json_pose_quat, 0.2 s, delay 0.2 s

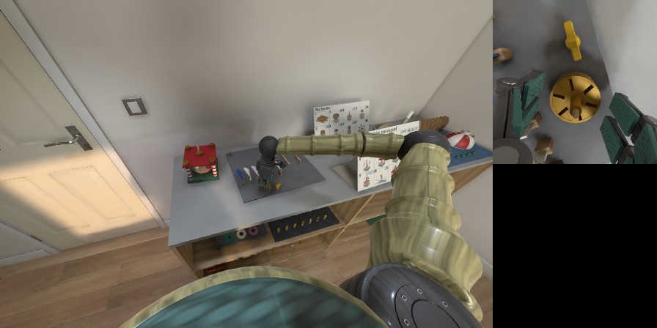R 612 -316 849, -2 -1 -100, -79 61 0, 76. Base. Head -21 42. Camera 129 -30 1488, 69 -26 -68, -35 -94 0
{"arm": {"position": [0.612, -0.316, 0.849], "rotation": [0.010, 0.441, -0.898, 0.003], "gripper": 0.076}, "base": [0.000, 0.000, 0.000], "head": [-0.359, 0.741]}

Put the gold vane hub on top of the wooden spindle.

{"arm": {"position": [0.611, -0.316, 0.833], "rotation": [0.008, 0.440, -0.898, 0.003]}}
